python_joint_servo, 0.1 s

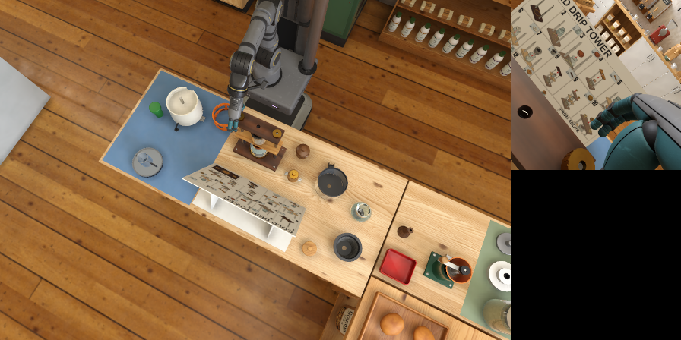R joints 5 -6 15 83 -1 66 4, 458 92 273, 0 0 -100, 99 12 0, 58, tips 3 2 103, 17 72 106, 3 73 105. Torso joints 374. Base. Camera 848 398 1346, -23 -15 -96, -46 89 -3
arm.servo_j([0.083, -0.108, 0.268, 1.452, -0.013, 1.147, 0.070])
arm.gripper.move(0.058)
arm.move_thumb(0.003, 0.002, 0.103)
arm.move_index(0.017, 0.072, 0.106)
arm.move_middle(0.003, 0.073, 0.105)
torso.move(0.374)
base.move(0.000, 0.000, 0.000)

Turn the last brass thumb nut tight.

arm.servo_j([0.065, -0.052, 0.282, 1.397, -0.002, 1.147, 0.028])
arm.gripper.move(0.062)
arm.move_thumb(0.010, -0.003, 0.103)
